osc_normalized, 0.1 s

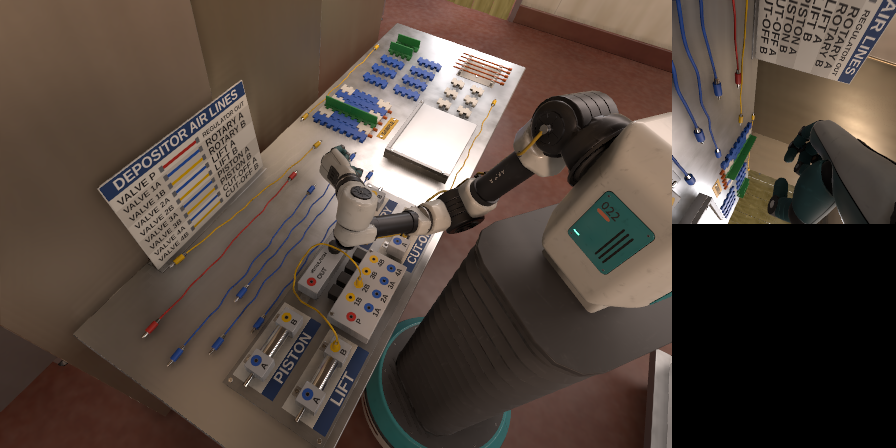R 278 -464 1014, -70 -60 -38, 64 -77 4, 11, tips 17 29 106, 18 66 108, 6 43 74, -10 40 66, -21 40 59. Base. Camera 583 140 1688, -26 -53 -81, -94 34 7

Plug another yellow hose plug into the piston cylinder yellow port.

[0.000, 0.000, 0.000, 0.000, 0.000, 0.000, 0.77, 0.000, 0.000, 0.000, 0.000, 0.000, 0.000, 0.000, 0.000, 0.000, 0.000, 0.000, 0.000, 0.000, 0.000, 0.000, -0.013, -0.021, -0.003]
